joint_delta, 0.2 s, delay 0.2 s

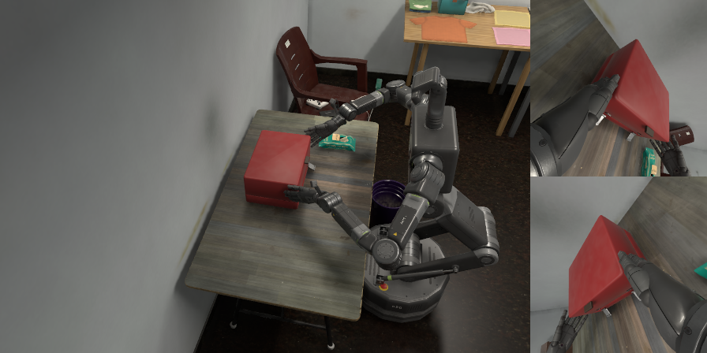R joints 49 64 -56 116 65 -24 115, 513 -140 891, 19 97 -14, 81 -23 -54, 30, tips 55 104 74, 26 144 97, 5 153 102, -18 145 98, -40 123 85. L joints 42 60 -47 116 64 -29 113, 514 137 890, 20 -97 -14, -81 -24 54, 30, tips 56 -104 75, 27 -144 97, 5 -153 103, -18 -145 97, -39 -121 88. Torso joints 215. Base. Camera 316 1461 2257, 20 -68 -71, -97 -24 -4

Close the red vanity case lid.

R511504488494547514453484i501499500m502490510r500499500l500500500 L510507487492556516446485t499500500i500500499m501509508r500499500l500498497 B500500500
